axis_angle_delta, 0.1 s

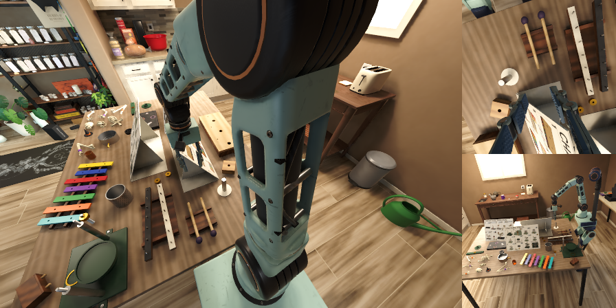R 415 74 1039, 0 -1 -100, 1 100 -1, 46. Base. Camera -6 101 1493, 64 -29 -71, -42 -91 0

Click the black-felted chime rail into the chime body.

position: -0.6 4.6 -1.9; rotation: 0.79 -0.23 -0.57 0.7
base: 0.0 0.0 0.0
